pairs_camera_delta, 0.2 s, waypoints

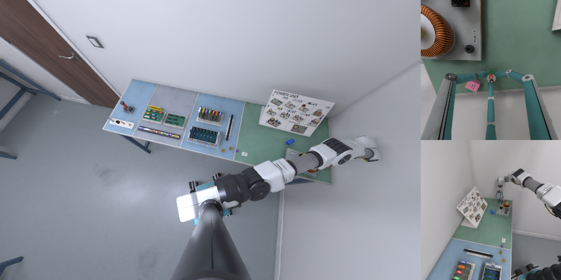R 868 124 1058, 1 37 93, 76 -61 23, 18, tips 0 -16 198, 14 10 199, -12 7 199. Base. Camera 1926, -1 -36 -93

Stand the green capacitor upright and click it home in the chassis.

position x=+0 y=+0 z=+0 grip=-15 thumb thumb_x=+0 thumb_y=+18 thumb_z=-6 index index_x=-24 index_y=-17 index_z=-11 middle middle_x=+24 middle_y=-14 middle_z=-11
